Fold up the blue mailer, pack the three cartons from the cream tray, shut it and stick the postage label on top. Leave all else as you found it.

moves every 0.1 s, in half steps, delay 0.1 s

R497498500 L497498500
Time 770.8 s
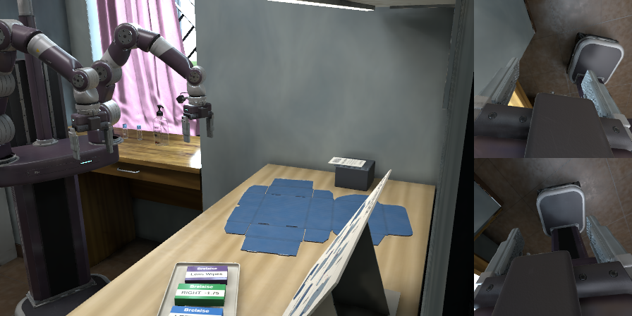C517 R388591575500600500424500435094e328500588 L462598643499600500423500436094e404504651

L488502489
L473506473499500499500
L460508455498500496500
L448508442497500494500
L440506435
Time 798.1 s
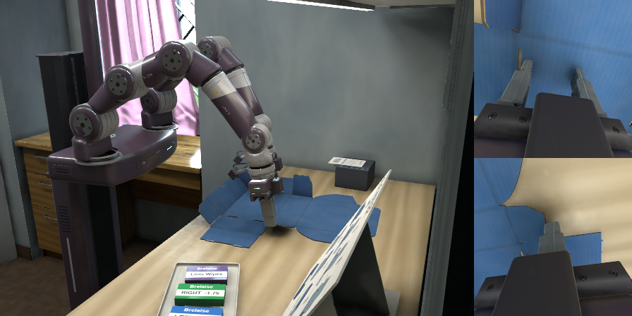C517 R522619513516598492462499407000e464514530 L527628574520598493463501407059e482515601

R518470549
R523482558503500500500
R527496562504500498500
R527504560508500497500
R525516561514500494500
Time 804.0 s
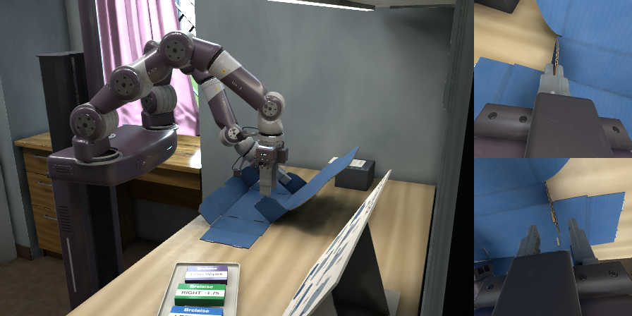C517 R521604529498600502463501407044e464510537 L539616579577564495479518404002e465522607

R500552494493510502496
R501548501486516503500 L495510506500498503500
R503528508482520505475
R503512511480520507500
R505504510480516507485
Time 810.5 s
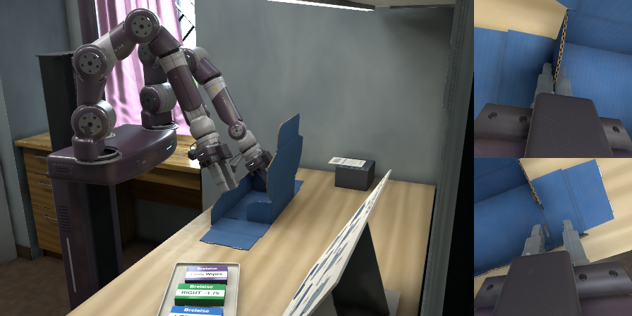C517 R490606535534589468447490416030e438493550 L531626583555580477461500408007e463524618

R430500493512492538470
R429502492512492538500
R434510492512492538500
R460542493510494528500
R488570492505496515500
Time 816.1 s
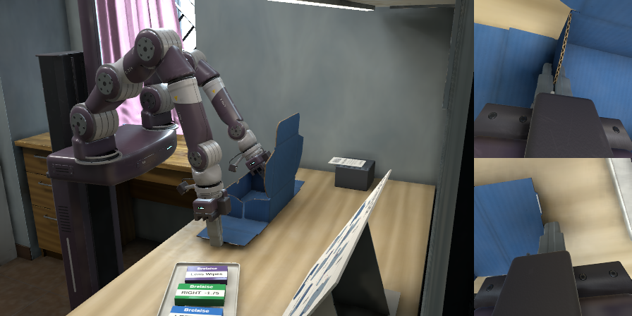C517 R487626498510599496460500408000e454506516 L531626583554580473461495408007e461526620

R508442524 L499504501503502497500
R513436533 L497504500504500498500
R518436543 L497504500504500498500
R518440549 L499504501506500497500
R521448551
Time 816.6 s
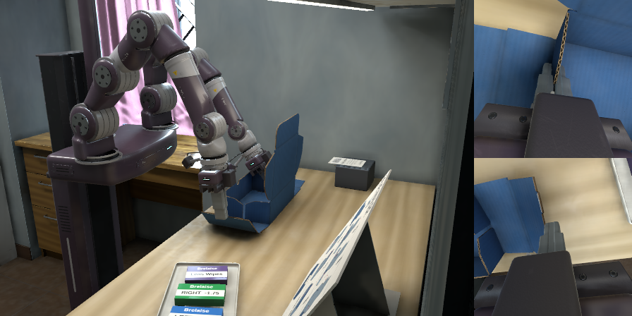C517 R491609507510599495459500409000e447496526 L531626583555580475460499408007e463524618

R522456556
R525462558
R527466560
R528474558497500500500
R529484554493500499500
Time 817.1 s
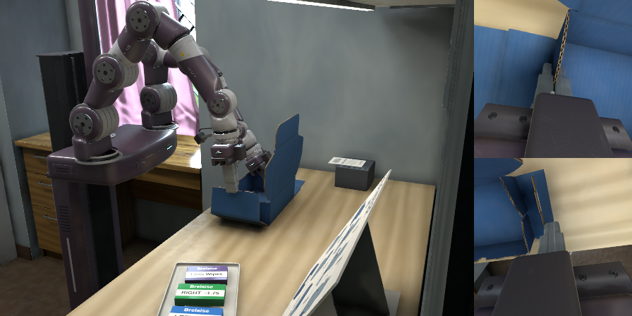C517 R498599523509599494459498409000e446492537 L531626583555580476460500408007e464523617

R532492554487502494500
R531498555483502489500
R529508554480502487500
R525518544477504487532
R517526520478504483500
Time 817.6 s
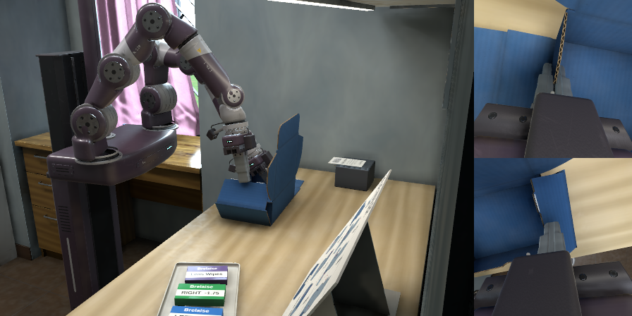C517 R506601537518595476457486411010e449494549 L531626583555580476461500408007e464523617

R504530496482502478540
R493532480486500477532
R489532476492500479516
R494532486499498480500e505516494
R498530496502496483500e510518495
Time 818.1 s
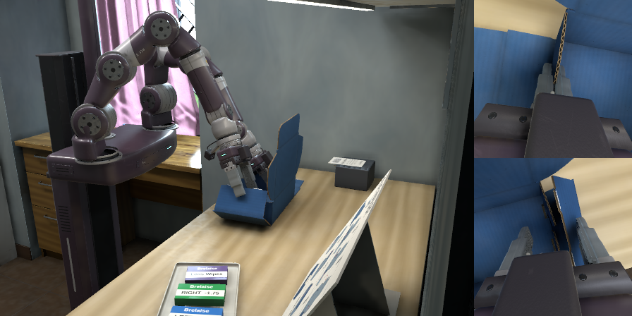C517 R506609534536587467454486412066e452498551 L531626583555580476461500408007e464523617

R499518499501498490500
R496506499
L497504500
hold
R499494499
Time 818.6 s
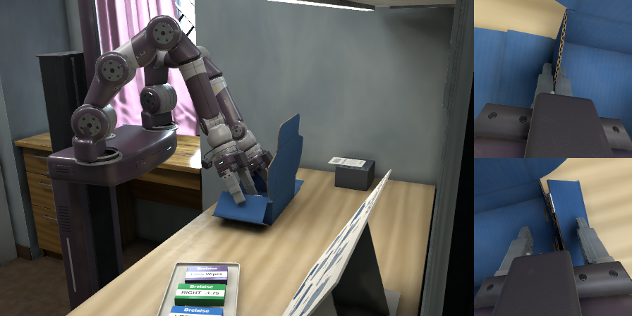C517 R506612534540585467454488412066e453500551 L531626583555580476461500408007e464523617

R497460500
R497426497501500501500
R492418488505500507500
R486430474510500512500
R480460460516498518500
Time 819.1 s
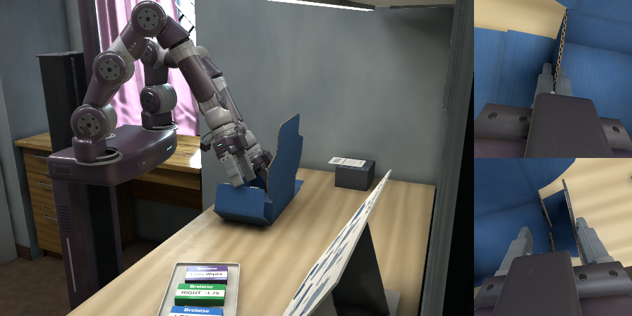C517 R504596531536589471455489411066e442489547 L531626583555580476461500408007e464523617

R474486449519496523460
R472496445521494525460
R472496445522494523460
R472496447522496523474
R474496452521496522500
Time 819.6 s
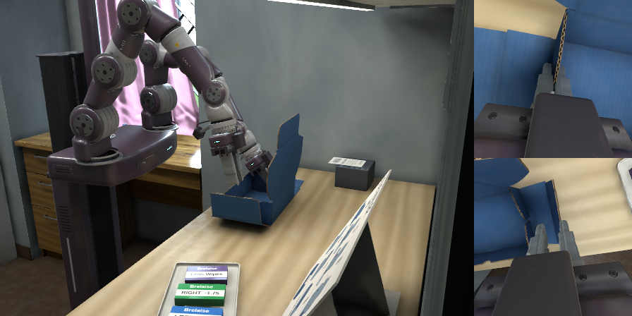C517 R498594516516598490460498408000e440489535 L531626583555580476460500408007e464523617

R482496470512496514500
R492498490503498506500
hold
hold
R499498501
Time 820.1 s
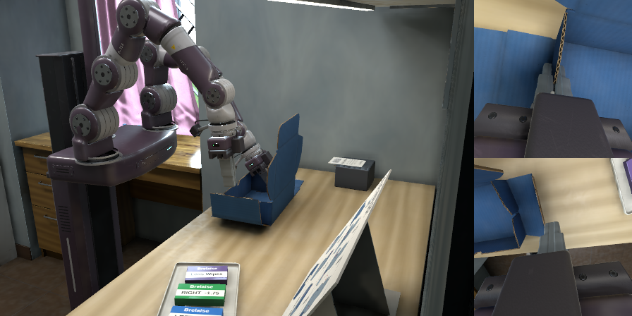C517 R495593512510599496462500408000e441490532 L531626583555580476461500408007e464523617

hold
hold
R497520494
R494544489
R495566490
R497580497
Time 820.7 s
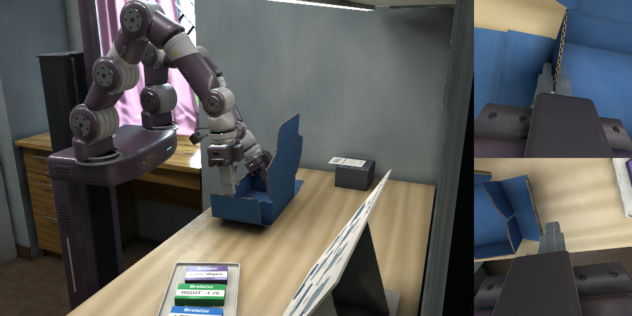C517 R495602510510599496462500408000e445494529 L531626583555580476461500408007e464523617

R500584506
R503576511
R507552520
R510524531
R514492538
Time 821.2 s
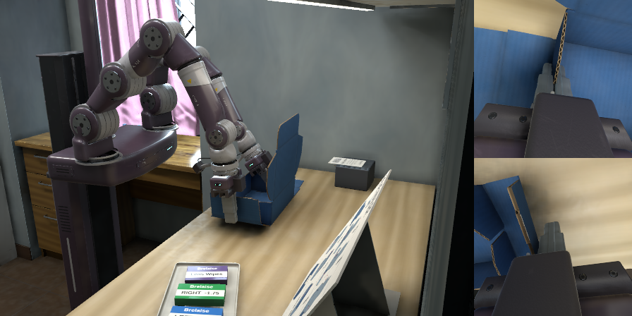C517 R496619514510599496462500408000e456503528 L531626583555580476461500408007e464523617

R516466539
R514458538
R514460538
R517464540
R522468544499500499500
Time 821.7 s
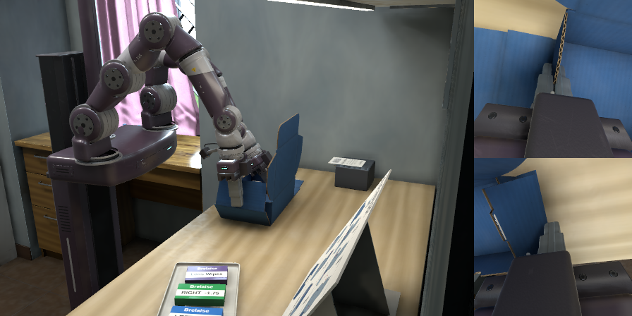C517 R501610525510599496462500408000e453498536 L531626583555580476461500408007e464523617

R526474546486502495500
R527480541474502490500
R518488527481502491500
R506496511
hold
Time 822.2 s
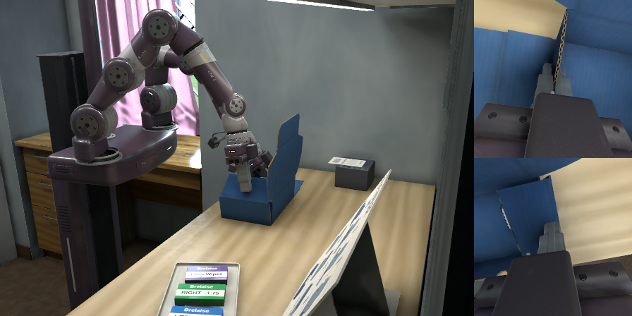C517 R506605533515597482460489409000e452496545 L531626583555580477461500408007e464523617

hold
hold
hold
R506504511494500495500
R512506519487500488532
R511504518484502482500
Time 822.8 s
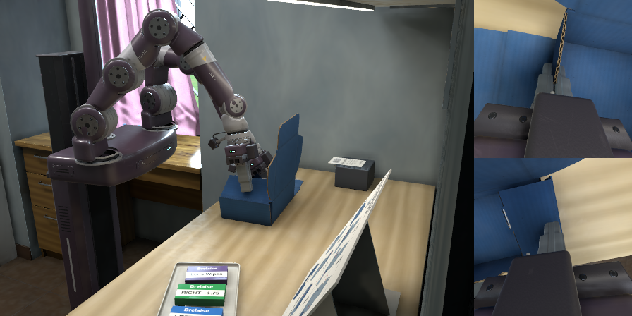C517 R507606534518596479460488409000e453497547 L531626583555580477461500408007e464523617

R506500508481504480540
R503504494485502478532
R497514486490498478514
R497522489496498480500e507510498
R500528494501498484500e517516496
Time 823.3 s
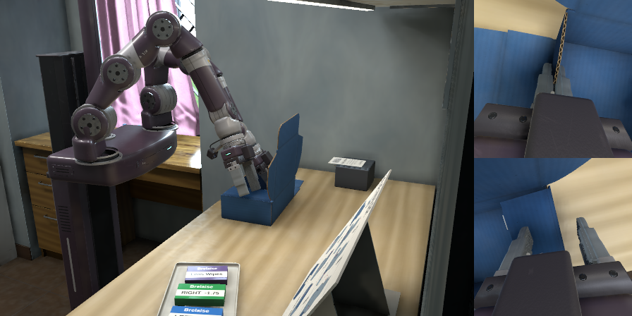C517 R508609534536587468456486411067e453498550 L531626583555580477461500408007e464523617

R499522499501498493500
hold
R496504499
hold
hold
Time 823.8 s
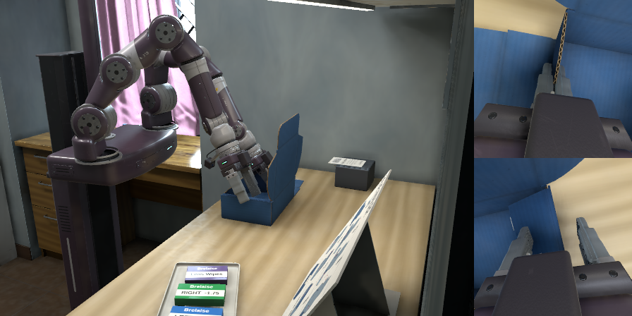C517 R509612534541586469456489411067e454500550 L531626583555580477461500408007e464523617

R499520501500498500485
R500538506501498499483
R497546500501498501500
R495544490501498501484
R494530483500500500500
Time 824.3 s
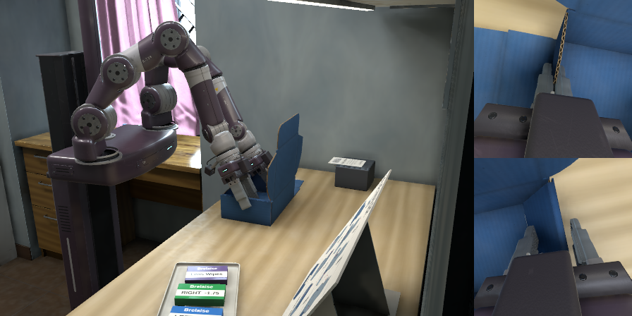C517 R509620535542586471457490410037e459506549 L531626583555580477461500408007e464523617

R491516481499500499488
R488516475499500501500
R487522472496502504490
R489524476493504505490
R491526481
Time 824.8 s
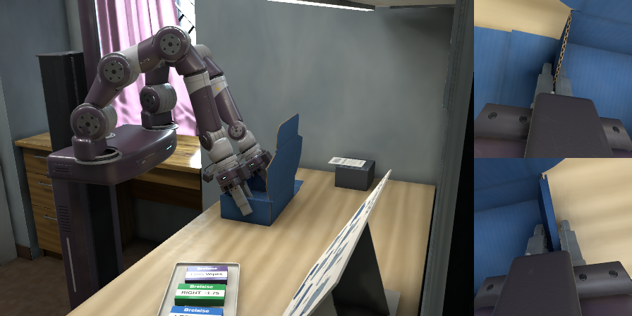C517 R508621532544586473458493409021e459507547 L531626584556580479462502408007e466522616

R494522486493502505495
R497516489494502503497
R495520487
R495526487496502502496
R494526489
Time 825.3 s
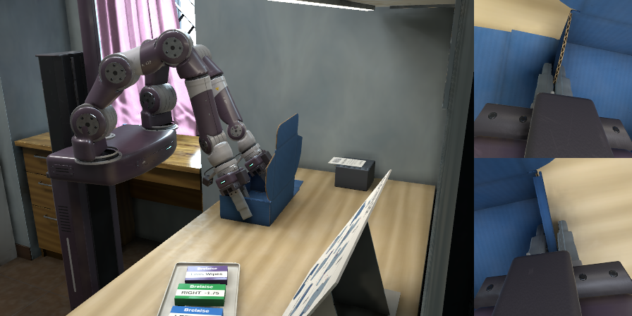C517 R508625531543586472458492410018e460510547 L531626584556580478462502408007e465522616

R494524489
hold
R494520489
hold
hold
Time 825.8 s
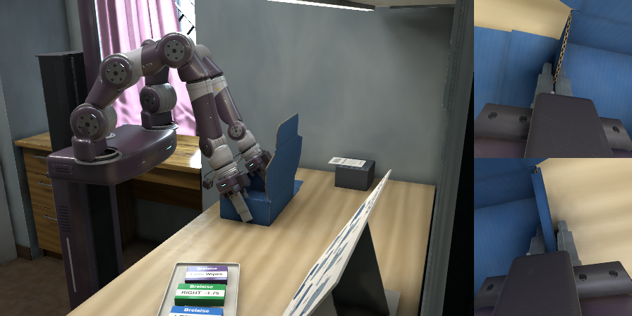C517 R508626531543586472458492409017e461511547 L531626584556580478462502408007e465522616

hold
hold
R500512492506500511511
R507508495516496518503
R513504501512496511500
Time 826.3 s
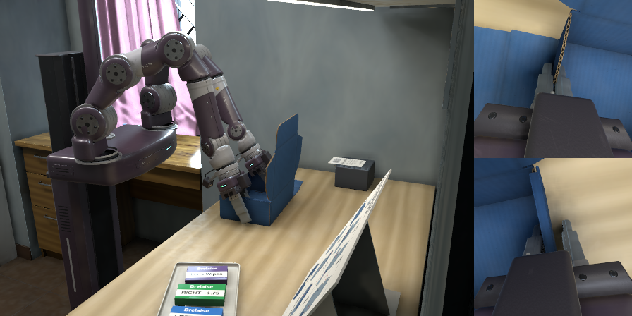C517 R508627531537590479460495408026e461510544 L531626583556580478461501408007e465522616

R507502504503498503474
R503502503
R500504500497502500500 L500502500497500500520
L500494500
L497480500500502500500
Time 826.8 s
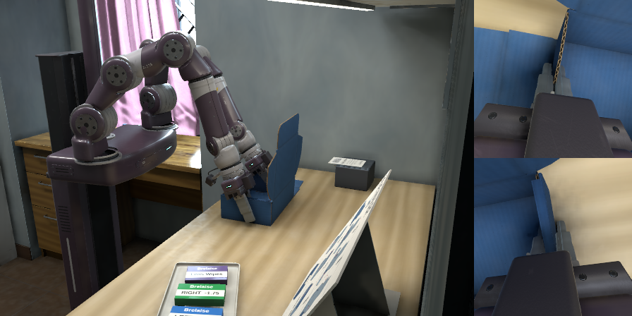C517 R510627532537591483462498408013e461510543 L531625583555580477461500408027e464522617

L493448502507502495500
Re506504505 L486418503512500492500e490422491
L483408504515500492500
L486418509517498496500
L497456521522496509500
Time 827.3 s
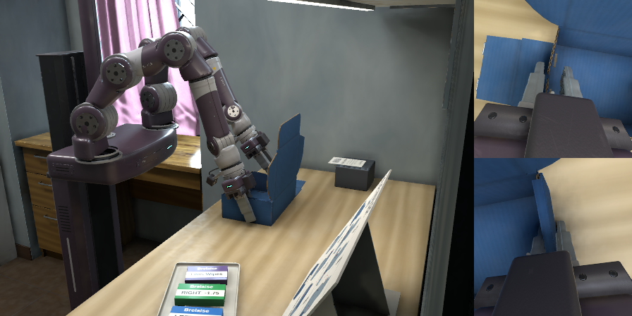C517 R510627532537591482461498408013e461510543 L528606585559580486461512409027e461503615

L509492535524494522474
L515510540521492527500
L515514543520490529500
L512516552518490530500
L513520560516492530500
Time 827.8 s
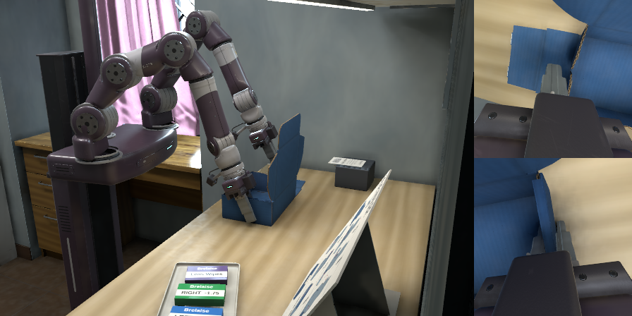C517 R510627532537591483461498408013e461510543 L531607596537593506464520409000e475496612

L519526571504496528500
L522532583496498526500
L525534588490500520500
L526538584485500516500
L522550574485498513500
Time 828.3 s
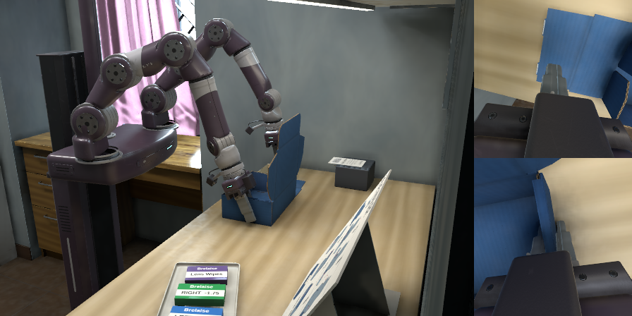C517 R510627532537591483461498408013e461510543 L538616618515599501462507408000e488504626

L517556559489500509500
L509536532496500504500
L500512508499500501500
hold
hold
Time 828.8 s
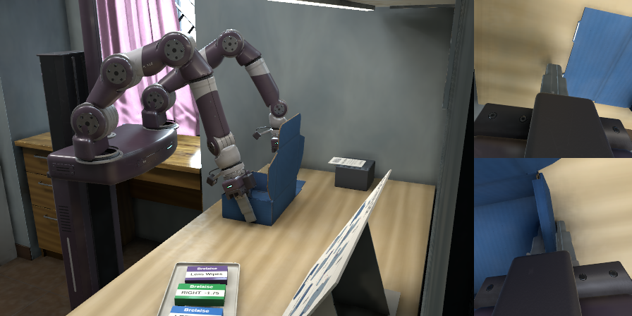C517 R510627532537591483461498408013e461510543 L540624626510599496463500407000e494510632

hold
hold
R496502496501500499500 L512510490500504500500
R496502496506500497500 L523520481500506500500
R496502496507500495500 L512516481501504499500
R497502497507500495500 L499510483501502499500
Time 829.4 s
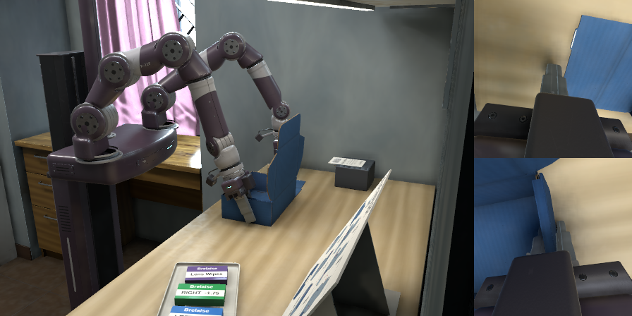C517 R510627532538591485461501408013e459511542 L543627623509599496460500408000e496514630

L491504483
L489496482
R499502499497500500500 L491476483
R499502501496500502500 L489456482
R500502503496500502500 L488442475
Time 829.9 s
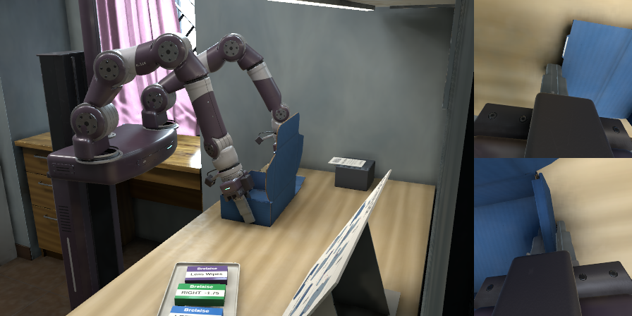C517 R509627531538591485460502408013e459510542 L542625620510599496460501408000e494511627

R500502503496498502500 L484436467
R500502503493498502500 L480436457
R500502503492500503500 L477440452
L476448449
L473454446
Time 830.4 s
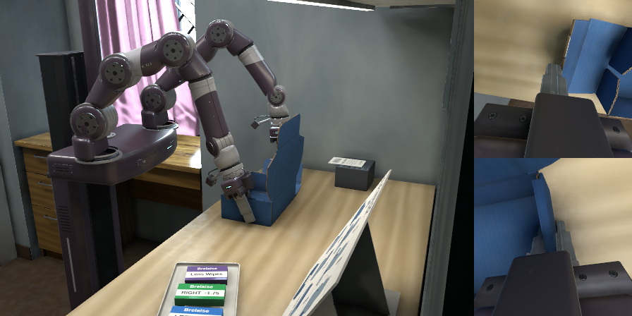C517 R510627532537591482461498408013e461510543 L537608609510599497460501408000e484500622

L470460443
L470466440
L476476440500500497500
L480484441504500493500
L480492439504498487500
